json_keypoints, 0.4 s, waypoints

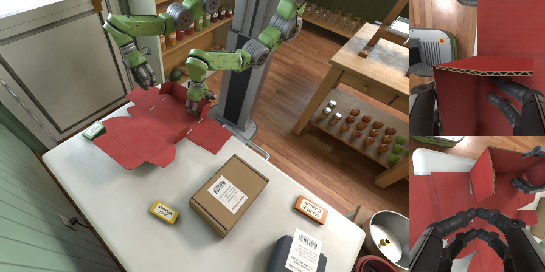R 554 -148 976, 4 56 -82, -3 83 56, 0, tips 18 -7 146, 18 6 147, -18 6 146, -18 -6 146. L 475 66 908, -3 0 -100, 100 1 -3, 36, tips 18 26 147, 18 -26 147, -18 -26 147, -18 26 147. Base. Camera 1011 468 1623, -49 -32 -81, -61 79 5
{"right": {"points": [548.6, -216.1, 1075.1, 553.9, -156.7, 970.5, 553.2, -140.2, 981.8], "thumb": [18.1, -6.6, 146.2], "index": [18.4, 6.0, 146.5], "middle": [-18.4, 6.4, 146.0], "ring": [-18.4, -6.3, 146.3]}, "left": {"points": [478.9, 66.4, 1028.3, 502.8, 66.1, 907.4, 447.3, 65.7, 909.2], "thumb": [18.4, 25.9, 146.6], "index": [18.4, -25.7, 146.5], "middle": [-18.4, -25.9, 146.6], "ring": [-18.4, 25.8, 146.5]}, "base": [0.0, 0.0, 0.000]}

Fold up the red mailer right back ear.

{"right": {"points": [563.4, -241.3, 1049.7, 570.3, -181.4, 945.5, 569.7, -164.9, 956.8], "thumb": [18.1, -4.6, 144.2], "index": [18.4, 0.0, 144.0], "middle": [-18.4, 3.4, 144.0], "ring": [-18.4, -2.2, 144.4]}, "left": {"points": [479.9, 66.6, 1016.6, 502.5, 67.1, 895.0, 442.6, 66.7, 898.6], "thumb": [18.4, 29.9, 147.9], "index": [18.4, -25.8, 146.4], "middle": [-18.4, -26.5, 146.7], "ring": [-18.4, 35.5, 149.5]}, "base": [-0.1, 0.1, 0.000]}
